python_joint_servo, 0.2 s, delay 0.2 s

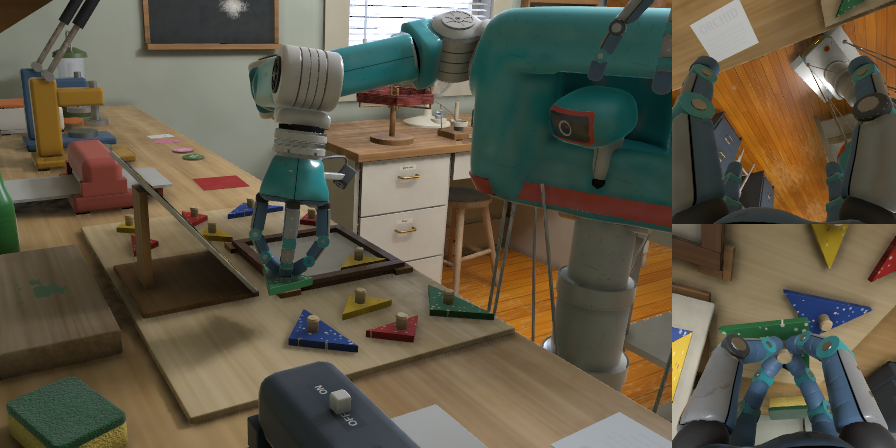R joints 67 47 -53 89 70 -91 12, 555 -225 82, 20 3 -98, 76 62 18, 8, tips 0 -11 122, 11 0 122, 0 10 121, -10 0 121. L joints 108 50 -67 95 -65 103 -17, 413 127 316, 0 0 -100, 0 -100 0, 126, tips 0 73 123, 73 0 123, 0 -73 123, -73 0 123. Torso joints 459. Base. Camera 1102 227 368, -78 -54 -31, -58 81 3
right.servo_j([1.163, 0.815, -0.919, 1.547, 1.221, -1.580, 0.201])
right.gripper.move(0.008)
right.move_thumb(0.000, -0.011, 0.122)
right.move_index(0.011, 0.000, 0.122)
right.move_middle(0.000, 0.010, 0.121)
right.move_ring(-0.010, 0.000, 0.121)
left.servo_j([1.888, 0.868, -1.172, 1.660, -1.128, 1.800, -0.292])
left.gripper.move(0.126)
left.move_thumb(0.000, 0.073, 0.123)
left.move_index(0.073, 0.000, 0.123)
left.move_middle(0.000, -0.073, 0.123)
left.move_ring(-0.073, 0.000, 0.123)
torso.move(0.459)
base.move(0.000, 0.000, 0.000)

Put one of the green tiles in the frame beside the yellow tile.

right.servo_j([1.047, 0.977, -0.863, 1.861, 1.355, -1.704, 0.591])
right.gripper.move(0.000)
right.move_thumb(0.000, -0.001, 0.116)
right.move_index(-0.005, 0.000, 0.112)
right.move_middle(0.000, -0.004, 0.113)
right.move_ring(0.004, 0.000, 0.113)
left.servo_j([1.886, 0.868, -1.173, 1.663, -1.129, 1.798, -0.291])
torso.move(0.461)
